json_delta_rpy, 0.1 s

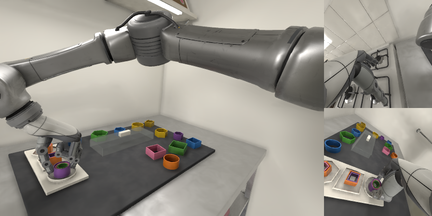R 636 -296 52, 2 0 -100, -64 -77 -1, 20, tips 14 25 134, 16 74 135, 7 49 67, -11 47 60. L 674 0 254, 0 0 -100, -100 0 0, 104, tips 9 10 133, 25 -112 135, 7 -113 135, -11 -113 131. Base. Camera 291 8 320, 27 -93 -23, -95 -30 9

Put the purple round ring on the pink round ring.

{"right": {"position": {"x": 0.0, "y": 0.0, "z": -0.5}, "grip": 0.19, "thumb": {"thumb_x": 0.0, "thumb_y": -3.6, "thumb_z": 0.4}, "index": {"index_x": -0.5, "index_y": 3.6, "index_z": 0.5}}}
